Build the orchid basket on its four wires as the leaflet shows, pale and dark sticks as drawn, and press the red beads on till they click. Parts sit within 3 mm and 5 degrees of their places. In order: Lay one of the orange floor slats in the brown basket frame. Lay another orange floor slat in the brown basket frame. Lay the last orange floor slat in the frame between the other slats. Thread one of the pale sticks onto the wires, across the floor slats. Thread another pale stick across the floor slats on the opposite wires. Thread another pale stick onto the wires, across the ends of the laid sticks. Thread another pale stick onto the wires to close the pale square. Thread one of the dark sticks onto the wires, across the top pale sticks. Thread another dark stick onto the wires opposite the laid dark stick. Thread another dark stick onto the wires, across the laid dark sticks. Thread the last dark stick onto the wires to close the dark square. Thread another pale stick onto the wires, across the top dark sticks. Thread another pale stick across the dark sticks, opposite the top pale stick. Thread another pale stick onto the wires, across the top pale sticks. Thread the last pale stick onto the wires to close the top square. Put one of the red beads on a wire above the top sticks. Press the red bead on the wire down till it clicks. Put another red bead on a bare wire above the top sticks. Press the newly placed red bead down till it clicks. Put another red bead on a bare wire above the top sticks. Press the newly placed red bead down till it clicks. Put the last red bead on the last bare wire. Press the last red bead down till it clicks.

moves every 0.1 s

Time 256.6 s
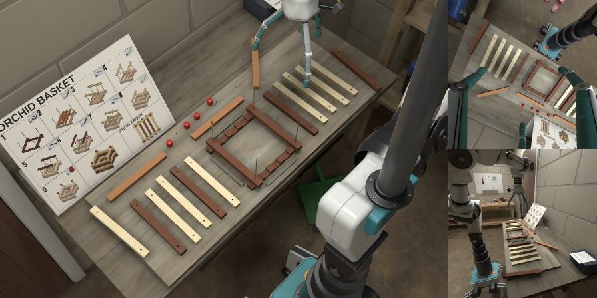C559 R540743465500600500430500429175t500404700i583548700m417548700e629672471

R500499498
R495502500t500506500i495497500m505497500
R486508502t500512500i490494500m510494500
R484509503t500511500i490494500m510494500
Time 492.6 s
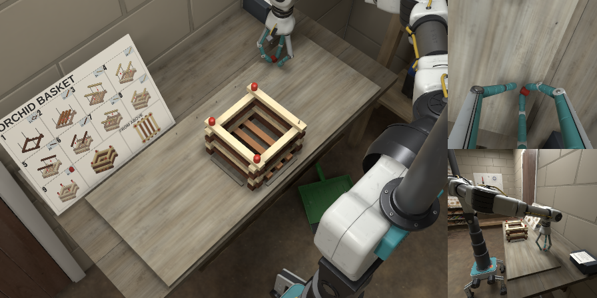C559 R536808519498600503443497582020t500478700i513507702m488506701e610710471

R500500498i499500500m501500500
Ri500501500m500501500
Rt500498500i501501500m500501500
Rt500497500i501501500m499501500
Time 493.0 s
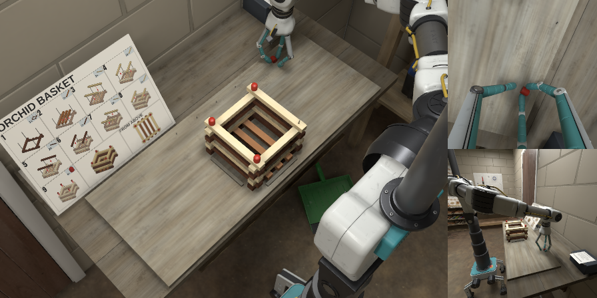C559 R536808519498600503443497582024t500477700i515508702m486507701e610710471

Rt500497500i502501500m498502500
Rt500496500i504503499m495503499
R500497499t500499500i506504499m494504499
R500492499t500501500i503502499m496503499
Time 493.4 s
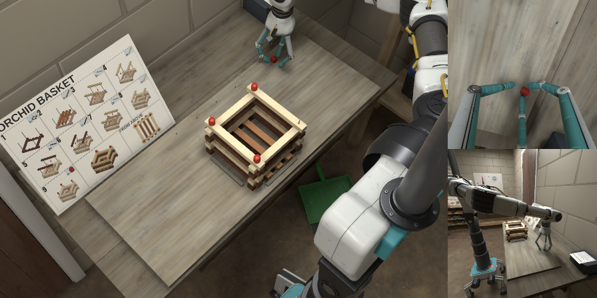C559 R536808519498600503443497582034t500474700i520511701m481510700e610710471

R500486499t500504500i501500499m499501499
R499485499500504500500t500504500i499499499
R499487500500509500500m501500500
R499491500499514500500
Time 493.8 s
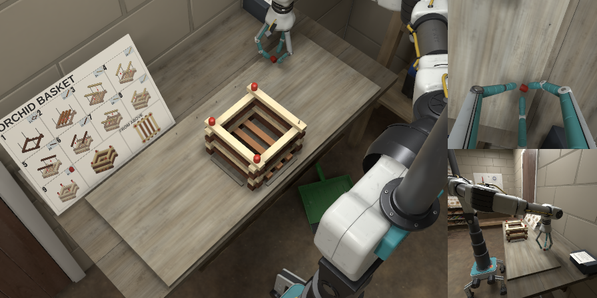C559 R536804519498600503449497586031t500478700i519511700m481511700e610708471

R499494501499517500500
R499497500499519500500
R499497500500520500500
R499497500500525500500
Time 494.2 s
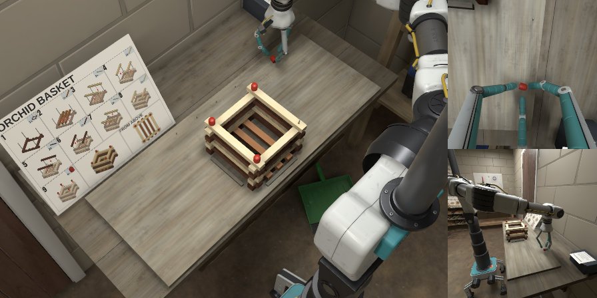C559 R535803520499600502471498596031t500478700i519511700m481511700e610708471

R499497501500530500500
R498497502499535500500
R498497502499537500500
R498496502499537500500
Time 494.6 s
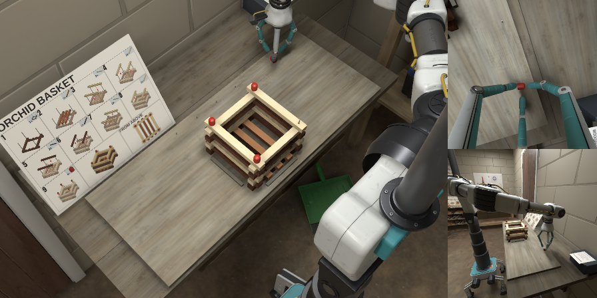C559 R535803521499600501513499599031t500478700i519511700m481511700e608708471

R499496501499535500500
R499496501499528500500
R499497501500520500500
R499498500500511500500
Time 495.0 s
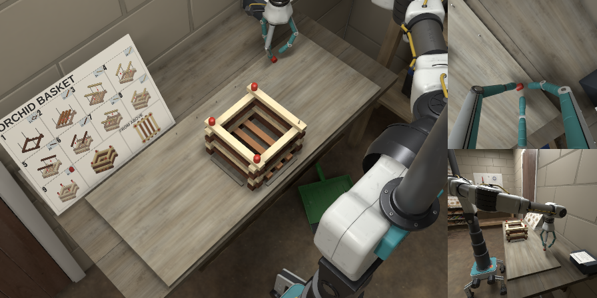C559 R534802522500600500545500589031t500478700i519511700m481511700e606709471

hold
hold
hold
R500501498500501500500
R500505497500502500500
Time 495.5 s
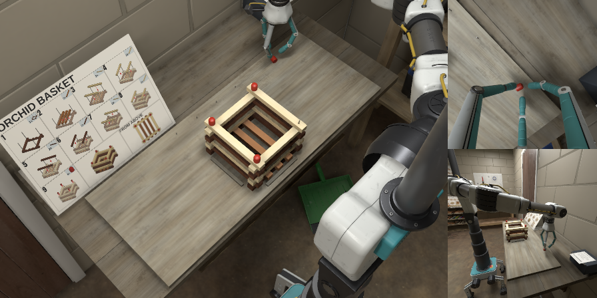C559 R534802522500600500547500588031t500478700i519511700m481511700e606709471

R500510497500504500500
R500514498500504500500
R500513498e494504500
R500511498
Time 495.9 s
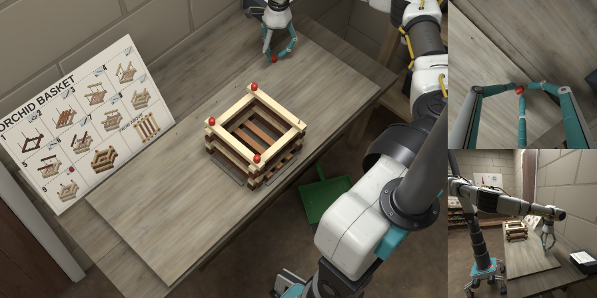C559 R534807522500600500551500586031t500478700i519511700m481511700e605711471

hold
hold
R500499499
hold
hold
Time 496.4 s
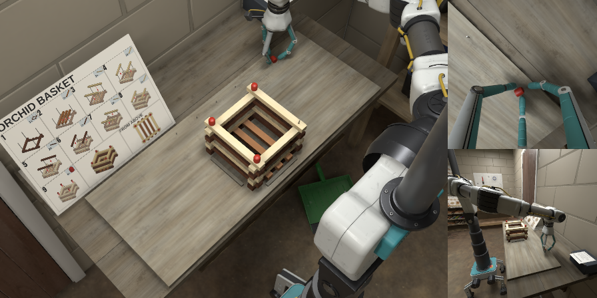C559 R534809522500600500551500586031t500478700i519511700m481511700e605711471

Rt500507500m507496500
hold
Rt500508500m508496500
Rt500507500m505497500
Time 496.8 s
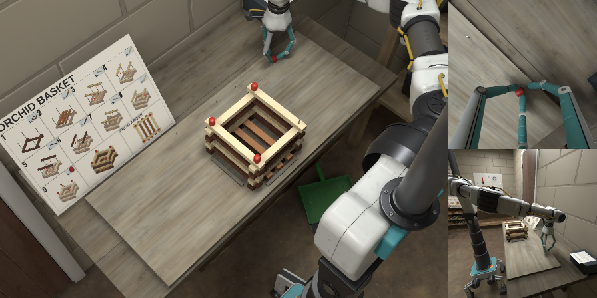C559 R534809522500600500551500586022t500485700i519511700m487509701e605711471

Rt500509499m508494498
Rt500511498m510491497
Rt500512496m510489495
Rm509486496
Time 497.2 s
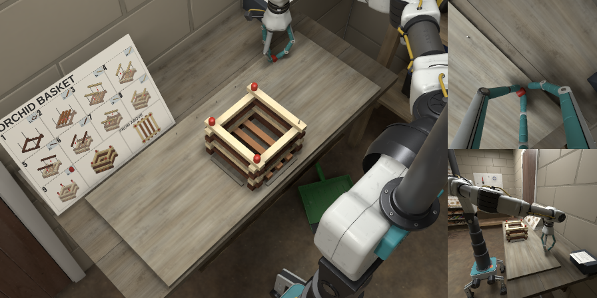C559 R534809522500600500551500586019t500489700i519511700m489510701e605711471

Rt500510496m507484495
Rt500509496
hold
hold
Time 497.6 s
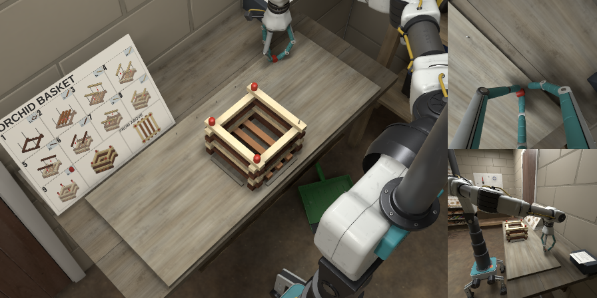C559 R534809522500600500551500586021t500489699i519511700m484507702e605711471

hold
hold
Re499509499
Re501515497
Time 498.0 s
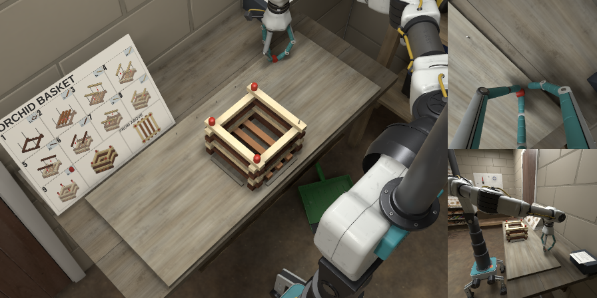C559 R534809522500600500551500586021t500489699i519511700m484507702e605711471

R500499498e500522496
Re500523495
Re500523494
Re499523494
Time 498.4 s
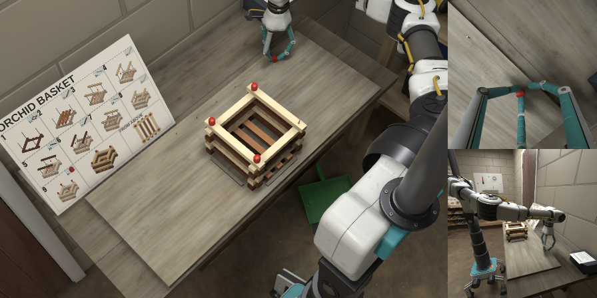C559 R534809522499600500551500586021t500489699i519511700m483507702e606718470

Re497523494
R500498498e497523493
Re496522493
Re496522492
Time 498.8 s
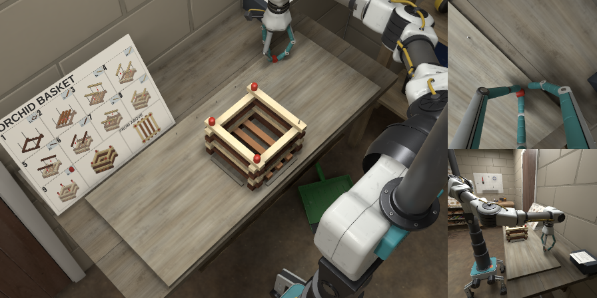C559 R534809521499600500551501586021t500489699i519511700m483507702e605726467

Re494523492
Re492523492
Re491523491
Re490523490
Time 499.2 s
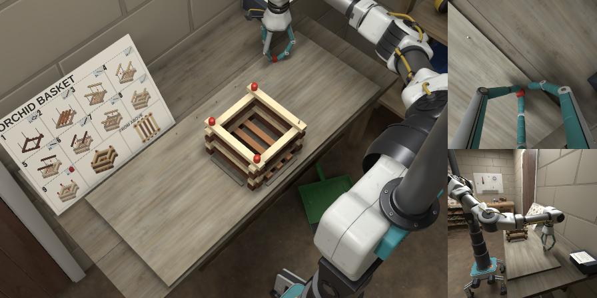C559 R534809521499600500551501586021t500489699i519511700m483507702e604735464

Re489522490
Re489520490
R500494498502500500500
R501490498504500501500
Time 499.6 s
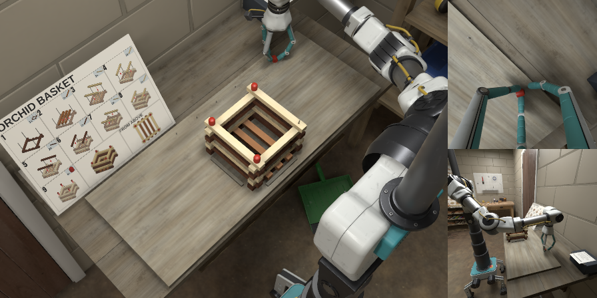C559 R534808521499600501551500586021t500489699i519511700m483507702e601742461

R502487497511500505500
R503489495517500509500
R504490493522500512500
R503491492524500513500
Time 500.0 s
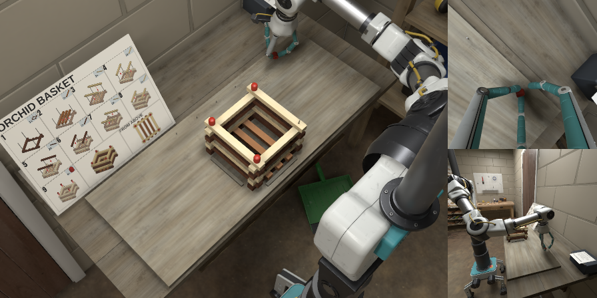C559 R534804522488597522552487585021t500489699i519511700m483507702e614744457

R502491493524500514500
R502492493522500513500
R502494493518500511500e539501482
R501495494514499508500
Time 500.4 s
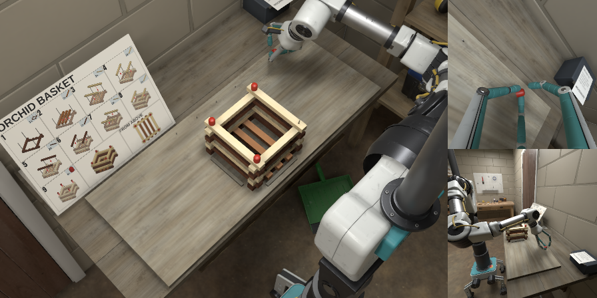C559 R534801521474585546555474579021t500489699i519511700m483507702e632744450

R501497495510499506500
R501499496508500504500
R502502495509500505500
R502505494513500507500
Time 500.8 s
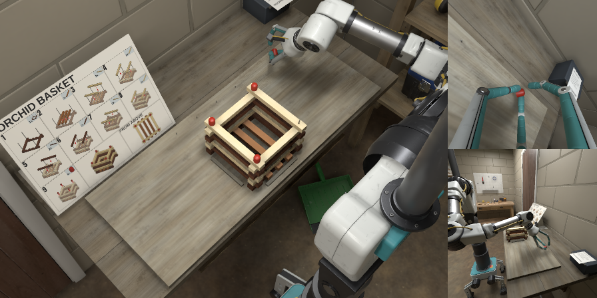C559 R535801521469577555557468576021t500489699i519511700m483507702e639745447

R503507492517500510500e524511474
R502508491521500512500e522525462
R498507491518499511500e507551443
R500505494513499507500e487572426
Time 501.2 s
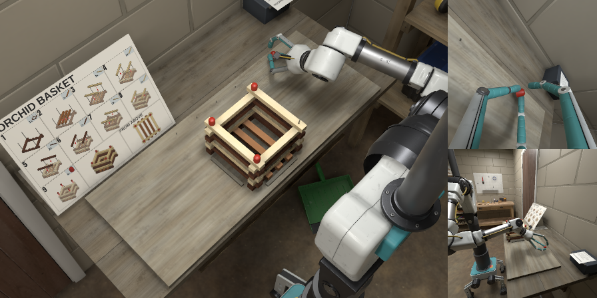C559 R533803520459558570561460569021t500489699i519511700m483506702e646754434

R503505497509500504500e467579415
R507508498506501502500e466560430
R506510498e478532458
R503508498e491511483
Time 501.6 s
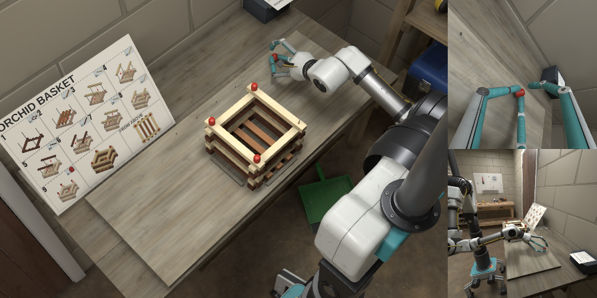C559 R535806519458553573562458566021t500489699i519511700m483506702e636776410

R501505499501501500500e498502496
hold
hold
R499498498
hold
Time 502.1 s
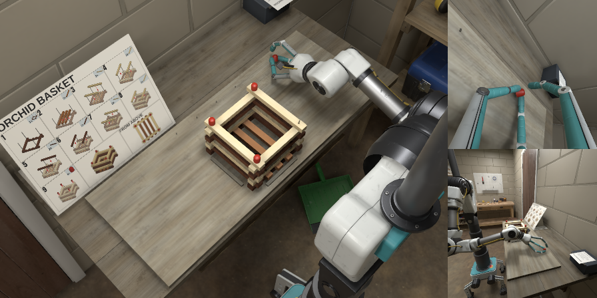C559 R535807519458553574563457565021t500489699i519511700m483506702e635777408

hold
Rt500500501m506499498
Rt500500501m502500500
Rt500500499m499500500
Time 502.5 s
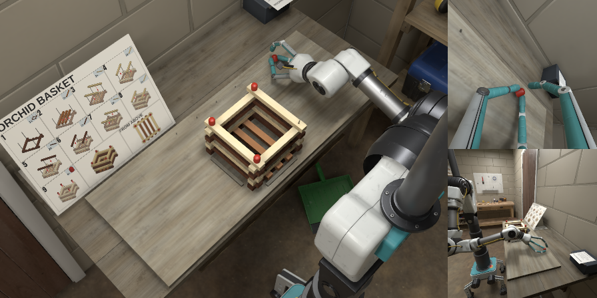C559 R535807519458553574563457565022t500487701i519511700m484509702e635777408

Rt500500499i502501500m497499500
Rt500499499m498499500
Rt500498500i503502500m498500500
Rt500493500i504502500m496503499
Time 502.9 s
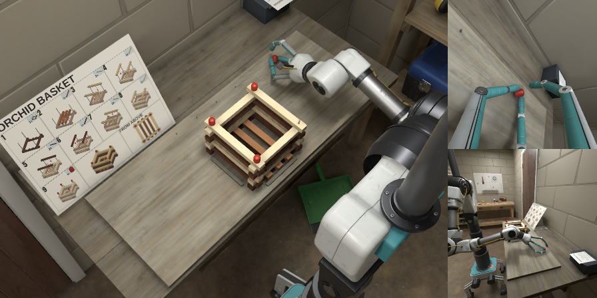C559 R535807519458553574563457565028t500485699i522512700m480508702e635777408

Ri501501500m499502498
Ri499499500m501501498
Ri497498500m503500499
Ri496498500
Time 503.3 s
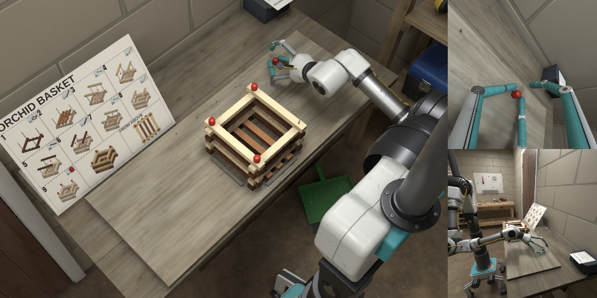C559 R535807519458553574563457565031t500480699i521512700m481510700e635777408

Ri496498500
Rm501500500
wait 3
R500497498
R501493497
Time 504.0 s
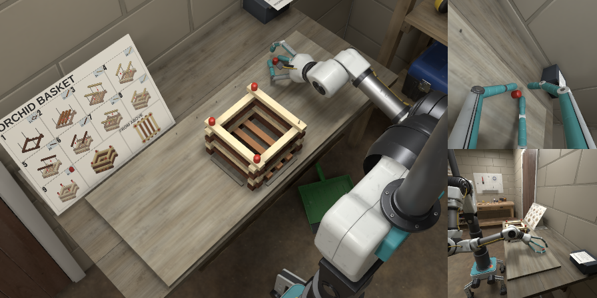C559 R535807519458553574563457565028t500480699i517510700m482510700e635777408

R502488496499500499500
R502486496495500497500
R500485497490500494500
R499487499483500491500
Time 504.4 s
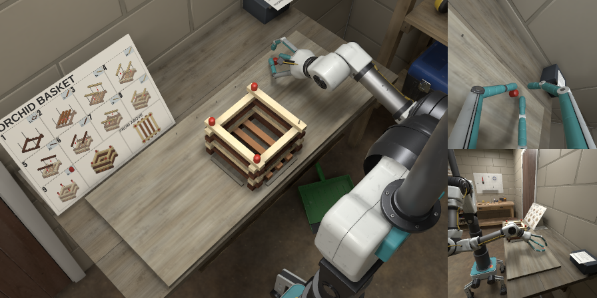C559 R536803518460558571561459568028t500480699i517510700m482510700e635775412

R498489501478500488500
R499490502476499486500e475480554
R499490501475499486500e469479552
R498491501476499486500e466478548
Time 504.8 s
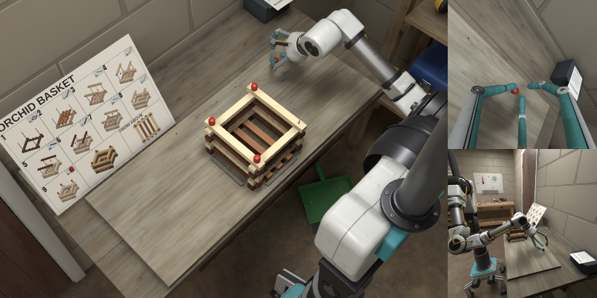C559 R536801518471581552555470578028t500480699i517510700m482510700e627768430

R498491501477500488500e469474546
R499493500482500490500e477474538
R500494500487500492500e485477529
R500496500491500495500e490482521
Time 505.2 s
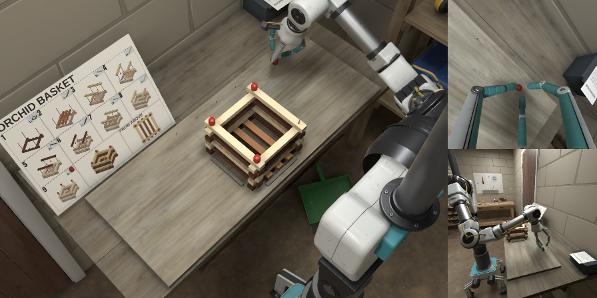C559 R537800517483594531552482584028t500480699i517510700m482510700e618760444

R499496500493500496500e492485517
R499498501493500496500e491486516
R498498501491500495500e488483517
R497499503487500493500e480476523
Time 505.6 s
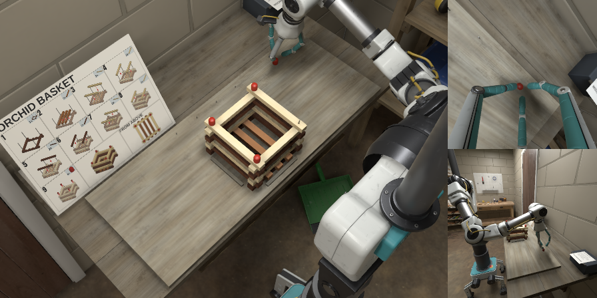C559 R537800517488597521551487585028t500480699i517510700m482510700e614754450

R496500504484499491500e474469528
R497500504484499491500e473469526
R499500503488500493500e477474520
R500499501493500496500
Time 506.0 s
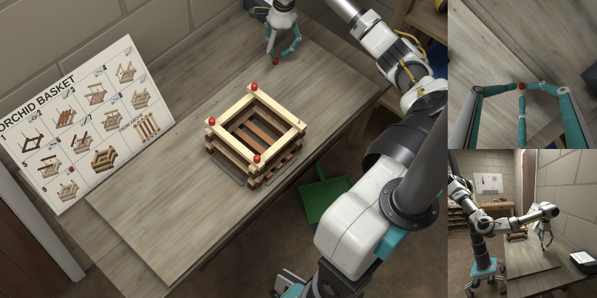C559 R536801518499600503550498587028t500480699i517510700m482510700e605744459

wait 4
R500498499
hold
hold
hold
R500505498
